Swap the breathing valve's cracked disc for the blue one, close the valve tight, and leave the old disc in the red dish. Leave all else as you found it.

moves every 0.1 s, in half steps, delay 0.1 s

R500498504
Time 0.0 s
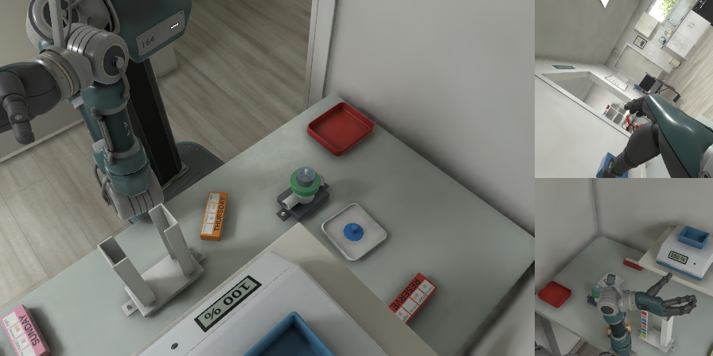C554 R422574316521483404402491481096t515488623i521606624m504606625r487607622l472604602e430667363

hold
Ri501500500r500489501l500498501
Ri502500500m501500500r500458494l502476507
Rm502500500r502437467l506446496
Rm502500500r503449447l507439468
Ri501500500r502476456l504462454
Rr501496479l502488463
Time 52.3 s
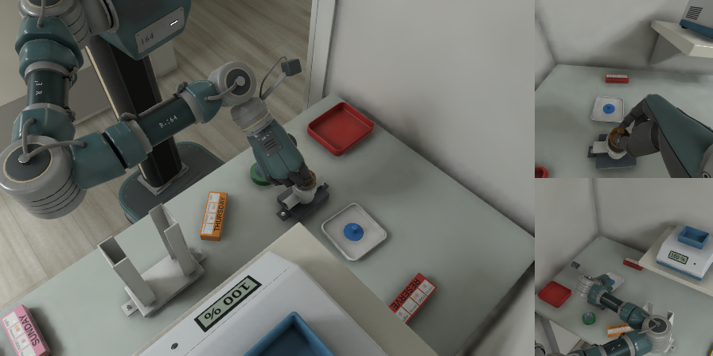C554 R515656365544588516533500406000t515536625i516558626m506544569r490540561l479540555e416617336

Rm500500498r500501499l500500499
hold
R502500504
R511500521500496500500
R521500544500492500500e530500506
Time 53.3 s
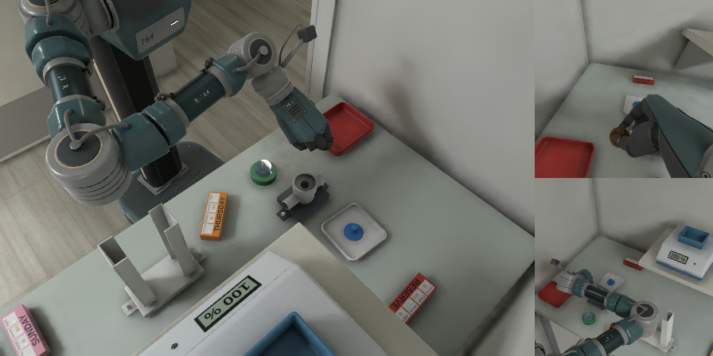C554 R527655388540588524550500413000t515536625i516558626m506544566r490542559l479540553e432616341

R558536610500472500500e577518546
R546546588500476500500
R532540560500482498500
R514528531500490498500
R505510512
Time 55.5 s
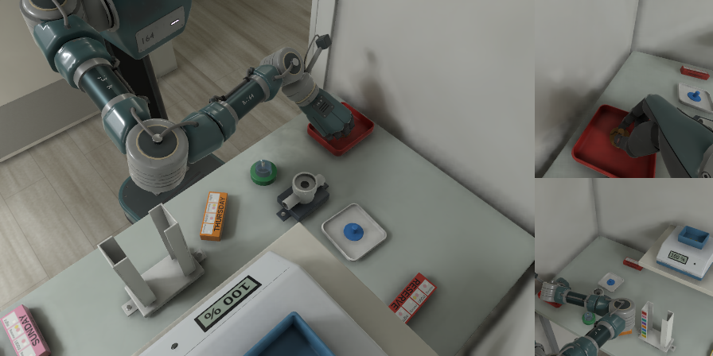C554 R541677413535588532567500426001t516535625i516558626m506544566r490542559l479540553e451629355

R500496500500498500500i500501500
R498478498500500500500t500498500i500502500
R496452494500504500500t500498500i500503500
R495420484500512500500t500495500i499506500m500500501r500500501l500500501e503454490
R494402470500516498500t500493499i499508499m500500504r500499503l500499503e497444486
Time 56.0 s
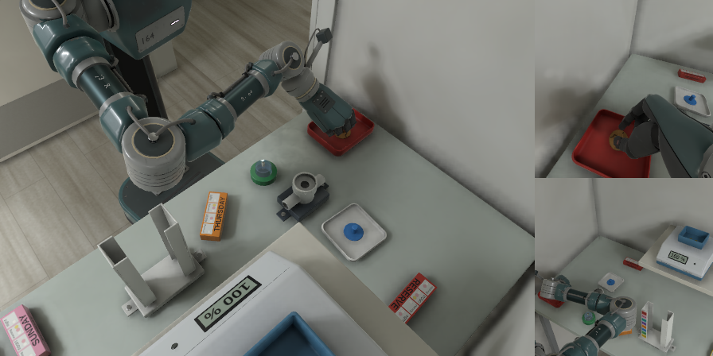C554 R540670412535588532566500425005t515533625i516561626m507544566r490542559l479540553e451627354

R492414437500520498500i499506499m500500505r500499505l500499504e478452474
R489442409500520500500m500500505r500499505l500499504e456470465
R486472387500520500500i500501500m500499503r500499503l501499502e441486460
R485488381500518498500m500500502r500500502l501500502e435496461
R485500379500518498500i500499500m500500502e434500465
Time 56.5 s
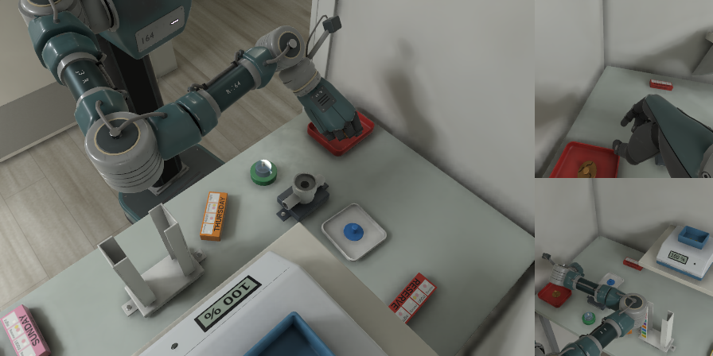C554 R538655390541588525552500415015t515526624i515568625m507543572r490540565l479539558e443617347

R487500381500518498500e438496469
R487504381500518498500
R486512383500518498500
R486528387500518498500
R487544397500518500500e467518492
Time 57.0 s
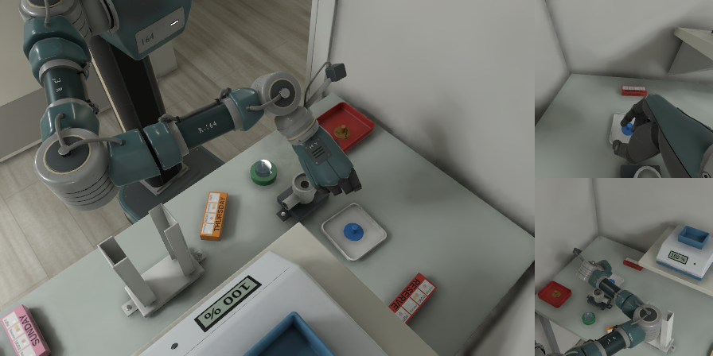C554 R535656358546587519538500408014t515526624i515568625m507543574r490540566l479539559e428617340

R490546421500514500500e474514494
R494538449500510498500
R496522478
hold
hold
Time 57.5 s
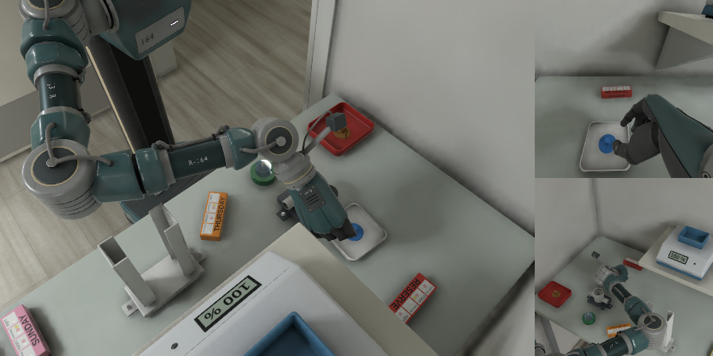C554 R533666343548586515530500405014t515526624i515568625m507543574r490540566l479539559e422621338

hold
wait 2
R507514509498510504500
R515530513498518506500
R523544518498518506500
R523548514500514504500
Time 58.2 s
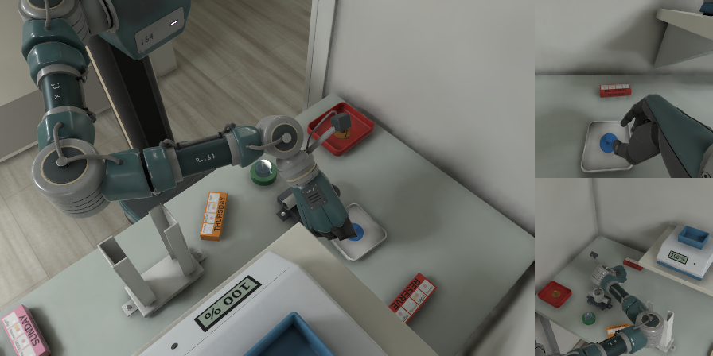C554 R535669344547587512524500403014t515526624i515568625m507543574r490540566l479539559e426623340

R519540509
R514528505
R508512505
R502504504
R500500502
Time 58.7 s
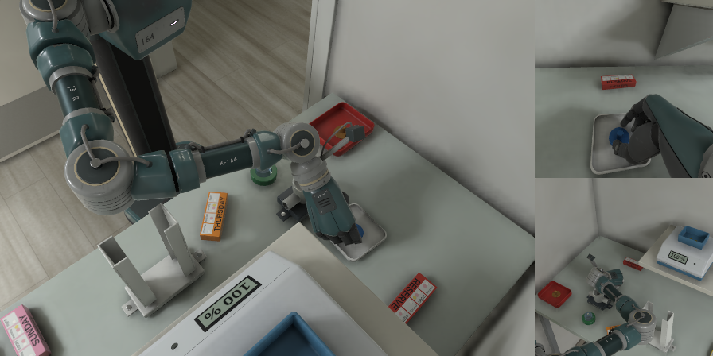C554 R539677346546588509518500402014t515526624i515568625m507543574r490540566l479539559e432627343

hold
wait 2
Rt500504500i500495500
hold
Ri500495500
Rt500503500i501495500
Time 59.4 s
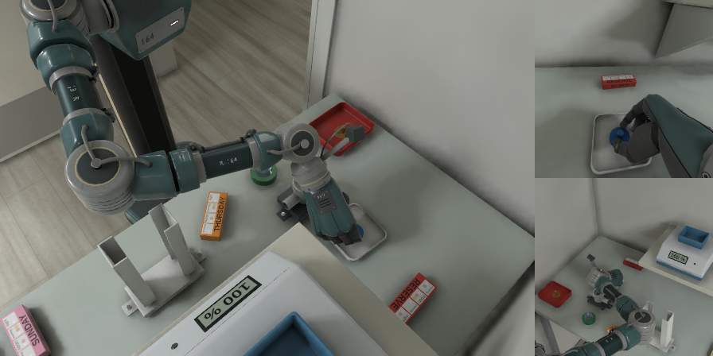C554 R539678346546588509518500402009t515529624i515563625m507543574r490540566l479539559e432628343

Ri501495500
Rt500503500i501495500
Rt500503500i500495500
Rt500503500i500495500
Rt500499500i500499499
